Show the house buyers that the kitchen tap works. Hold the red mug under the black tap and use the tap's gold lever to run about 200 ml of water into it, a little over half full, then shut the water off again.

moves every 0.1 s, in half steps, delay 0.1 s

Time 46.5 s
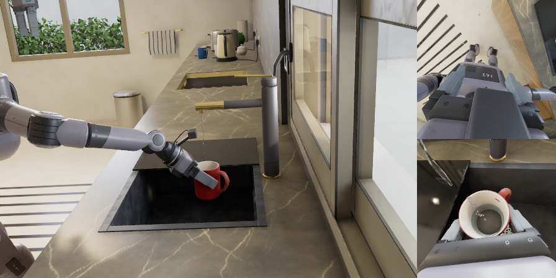C518 R493635568571567521529500404082e392575526 L341525658500600500567500426094e283504683

hold
hold
hold
hold
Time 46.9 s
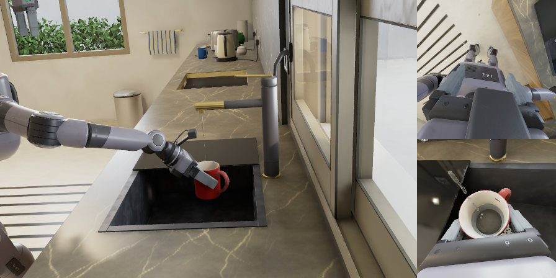C518 R493635568571567521529500404082e392575526 L341525658500600500567500426094e283504683

hold
hold
hold
hold
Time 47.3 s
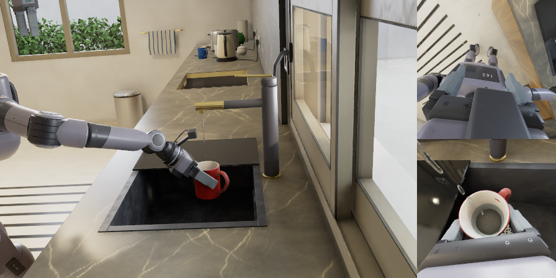C518 R493635568571567521529500404082e392575526 L341525658500600500567500426094e283504683

hold
hold
hold
hold
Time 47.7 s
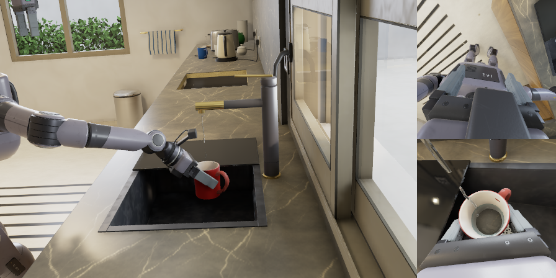C518 R493635568571567521529500404082e392575526 L341525658500600500567500426094e283504683

hold
hold
hold
hold
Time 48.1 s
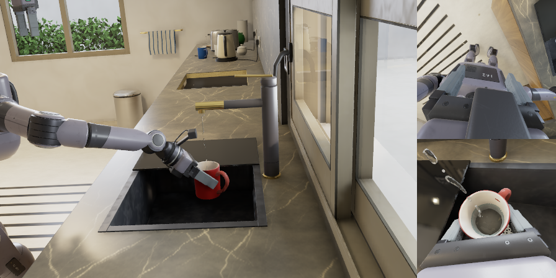C518 R493635568571567521529500404082e392575526 L341525658500600500567500426094e283504683

R500500500
R500516500
R498540500
R498562500
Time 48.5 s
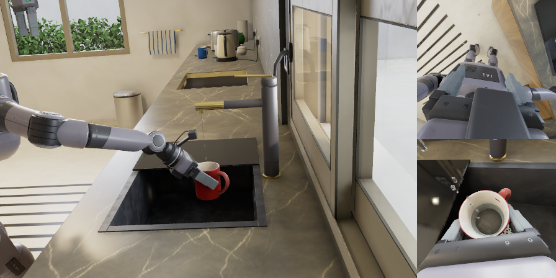C518 R493637568571567521529500404082e393575527 L341525658500600500567500426094e283504683

R500578498
R500584498
R500586498e522532535
R500580500
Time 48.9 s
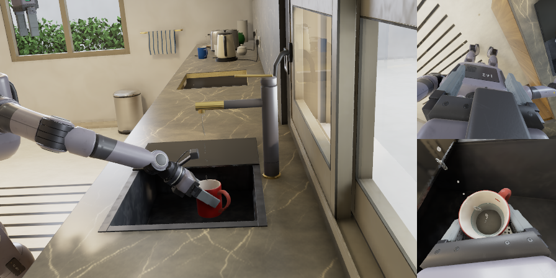C518 R493653568571567522529500404082e396580532 L341525658500600500567500426094e283504683

R500566500
R498550498
R500530498500502500512
R500514498
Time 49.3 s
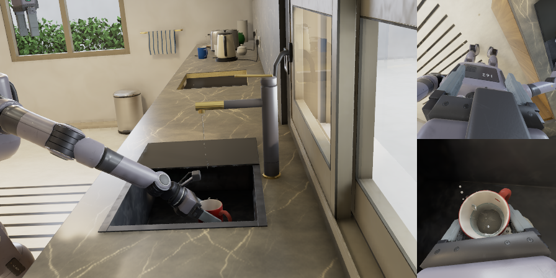C518 R493669569571567522529500404082e399588538 L341525658500600500567500426094e283504683

hold
hold
hold
R500502500
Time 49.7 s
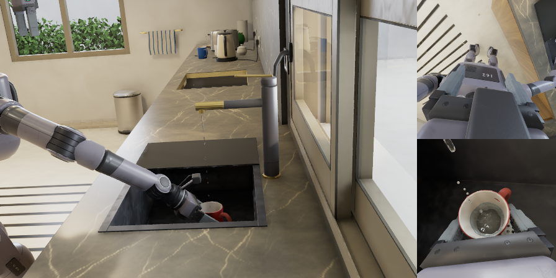C518 R493670568571567521528500404094e399589539 L341525658500600500567500426094e283504683

hold
hold
hold
hold
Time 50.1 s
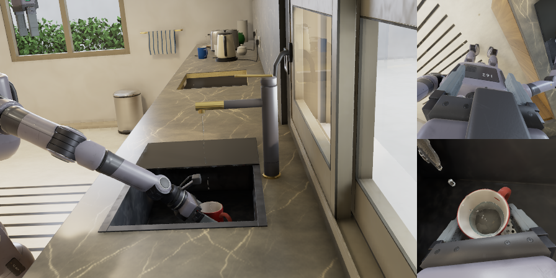C518 R493670568571567521528500404094e399590539 L341525658500600500567500426094e283504683

R496474499
R491444497
R487416496
R484400499
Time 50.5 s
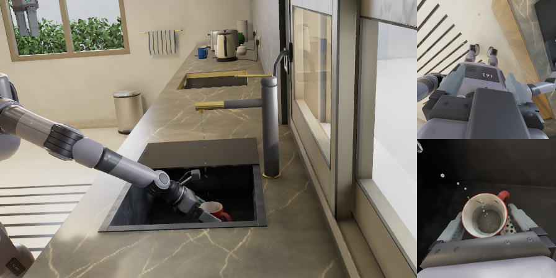C518 R492665568571567521528500404094e398586536 L341525658500600500567500426094e283504683

R484390501501502496500
R484388501500506490500
R486388500502510487500
R488386502502510487500
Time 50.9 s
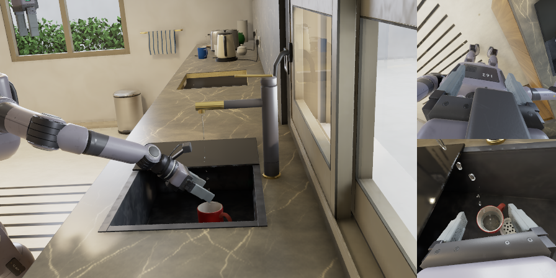C518 R489642568574564519526499403094e391575525 L341525658500600500567500426094e283504683

R490388504502508487500
R490386504502508487500
R492386501502510486500e480492479
R494386501502510486500
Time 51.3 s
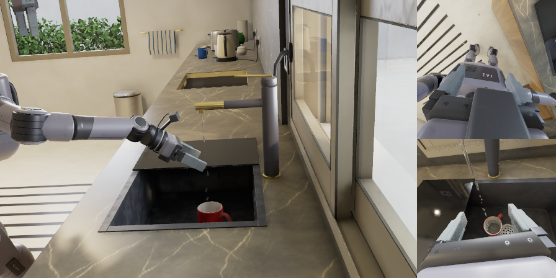C518 R486617568581556515519498402094e385569519 L341525658500600500567500426094e283504683

R498388502502510486500
R500386502502510486500
R500386502502510486500
R504384501502512486500
